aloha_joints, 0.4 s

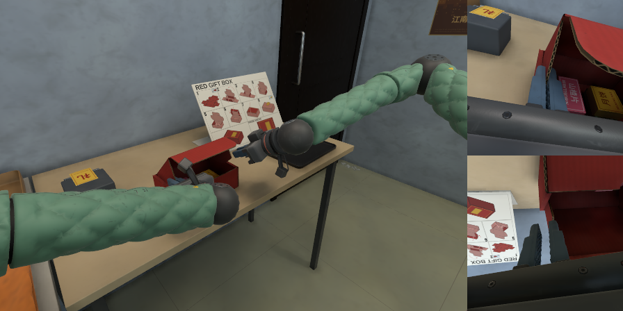R joints 110 48 -110 133 -148 69 83, 736 -117 129, 86 14 -48, -24 96 -15, 12. L joints 107 38 -118 129 10 -86 112, 765 95 98, 98 3 -21, 4 -100 1, 2. Torso joints 448. Base. Camera 197 341 485, 69 -56 -46, -64 -77 -2
[1.865, 0.668, -2.056, 2.260, 0.177, -1.499, 1.951, 0.02, 1.915, 0.844, -1.915, 2.314, -2.575, 1.198, 1.445, 0.11, 0.448, 0.000, 0.000, 0.000]

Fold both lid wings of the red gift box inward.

[1.862, 0.666, -2.055, 2.255, 0.183, -1.503, 1.953, 0.00, 2.135, 0.907, -1.951, 2.206, -1.889, 0.958, 0.725, 0.11, 0.448, 0.000, 0.000, 0.001]
